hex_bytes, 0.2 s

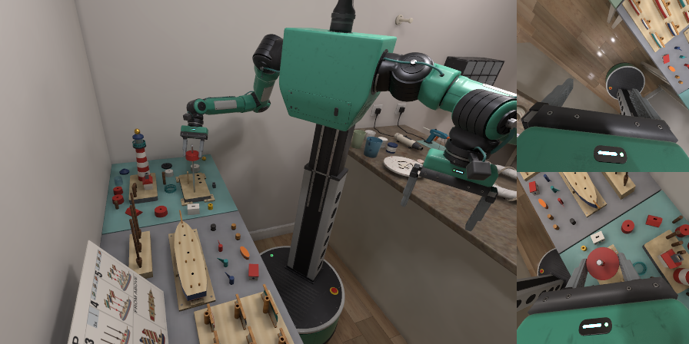R -249 559 1081, -2 84 -55, -100 -1 3, 57. L 393 331 453, 0 100 0, -82 0 57, 110. Base. Camera 782, 4 50 86, 100 -7 0

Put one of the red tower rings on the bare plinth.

6F87FC98F6447FDACD8848017FB802800800800000800800800
